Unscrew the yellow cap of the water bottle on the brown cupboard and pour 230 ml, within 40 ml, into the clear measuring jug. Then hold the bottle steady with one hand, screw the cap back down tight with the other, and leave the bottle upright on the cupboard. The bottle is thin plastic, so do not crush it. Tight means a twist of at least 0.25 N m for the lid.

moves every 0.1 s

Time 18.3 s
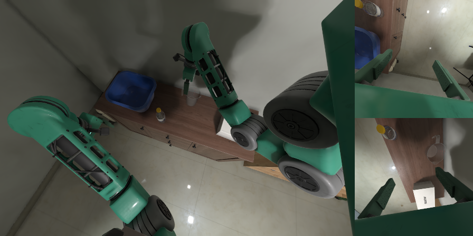C569 R517633348500600500533500594104e566604275 L422628275500600500467500406104e483600211

hold
B500500497
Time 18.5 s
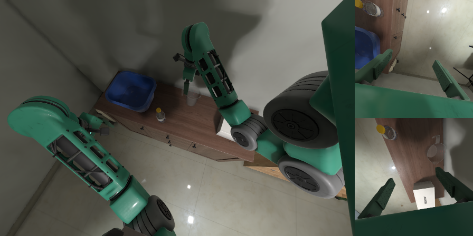C569 R517633348500600500533500594104e566604275 L422628275500600500467500406104e483600211

B502501491
B504502481
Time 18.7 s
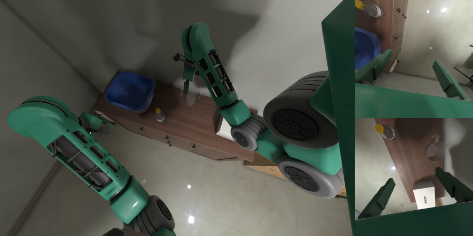C569 R517633348500600500534500594104e566604275 L423628275500600500466500406104e482600211

B505503471
B507504462
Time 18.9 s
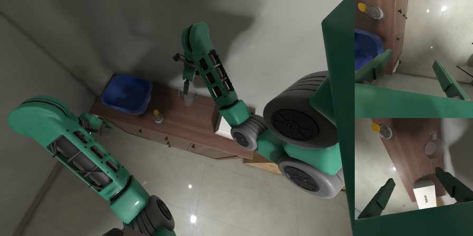C569 R517633351500600500534500594104e565603277 L422627278500600500466500406104e481600213

B509505454
B510505446
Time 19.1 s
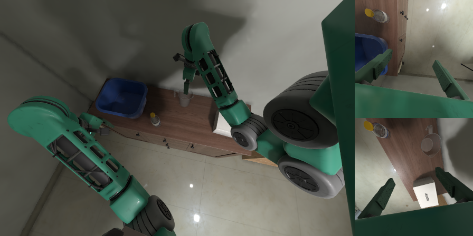C569 R516633352500600500535500594104e565604278 L421628280500600500465500406104e481600214

B511506439
B512507432
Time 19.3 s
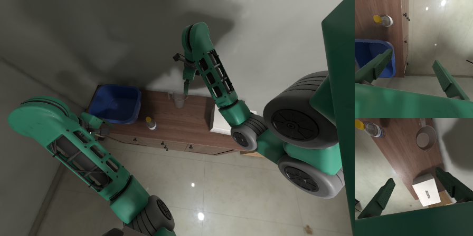C569 R520633352500600500534500594104e568604279 L425627280500600500466500406104e485600214

B514507426
B515507423
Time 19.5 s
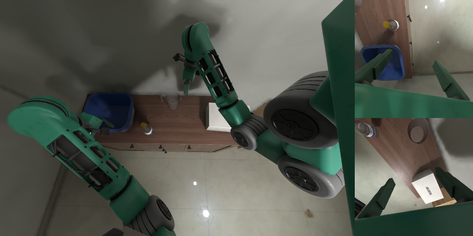C569 R516633350500600500536500593104e563604276 L420628278500600500465500406104e480600212

B515507420
B515508418
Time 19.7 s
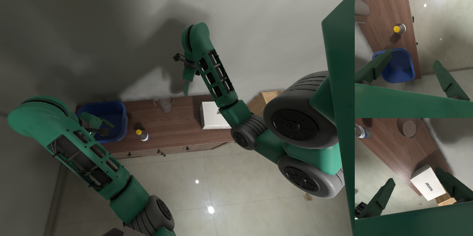C569 R518634347500600500536500593104e564605273 L421628277500600500464500407104e480601210

B515508417
B516508417
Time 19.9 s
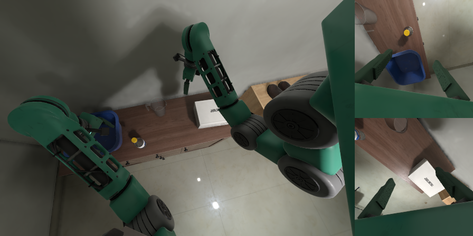C569 R517634349500600500533500594104e567604276 L423628276500600500467500406104e483601212

B516508419
B515507420
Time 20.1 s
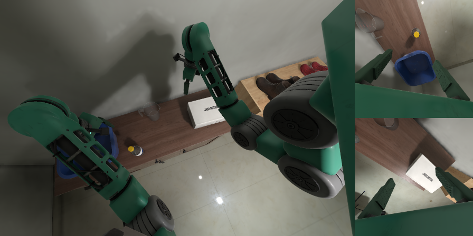C569 R520635351500600500536500593104e566605277 L423629281500600500464500407104e482602213

B514507424
B513507429
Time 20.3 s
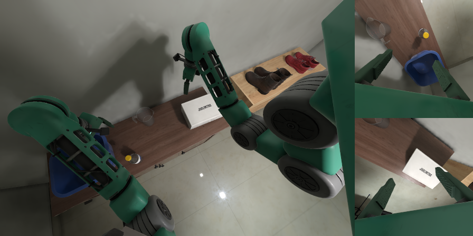C569 R520632349500600500536500593104e567603275 L424627278500600500464500407104e483599211

B512506436
B511505442
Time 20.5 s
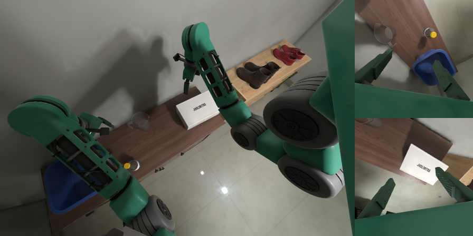C569 R521629354500600500535500594104e568600280 L425623283500600500465500406104e484596216

B509505449
B508505457
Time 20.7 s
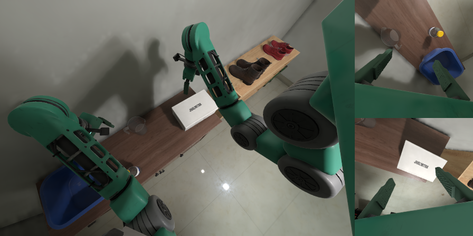C569 R520631348500600500534500594104e569602275 L425626275500600500466500406104e485598210

B506504466
B504502476
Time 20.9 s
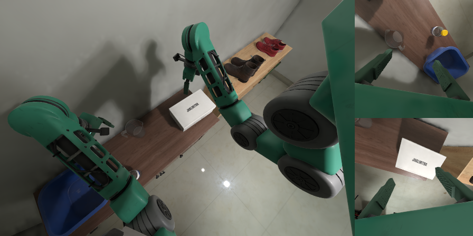C568 R515633348500600500533500594104e565603276 L421627275500600500467500406104e482600210

B503501485
hold
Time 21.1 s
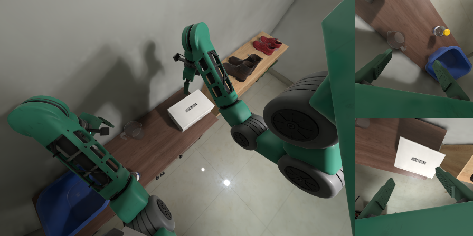C569 R514633349500600500533500594104e564604275 L420628275500600500467500406104e481601211

hold
hold
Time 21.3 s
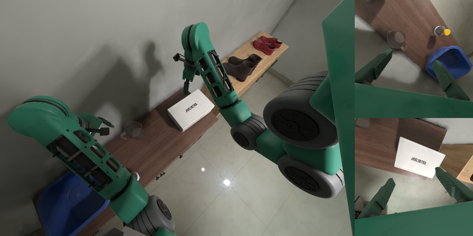C569 R514634348500600500533500594104e564604276 L420628274500600500467500405104e481601211

hold
hold
R500502500 L500502500
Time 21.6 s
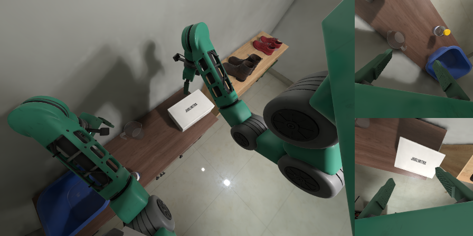C569 R514634348500600500533500594104e564604276 L420628274500600500467500405104e481601211

R500508500e500508500 L500508500e500508500
R500515500e500516500 L500516500e500516500
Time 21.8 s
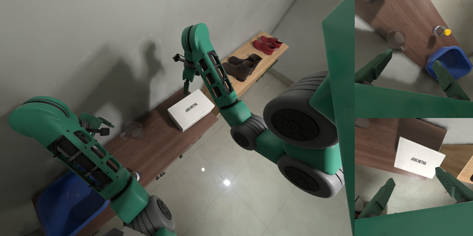C569 R514635348500600500533500594104e564604275 L420629274500600500467500405104e481601211

R500523500e500523500 L500524500e500523500
R500528500e500526500 L500528500e501525499
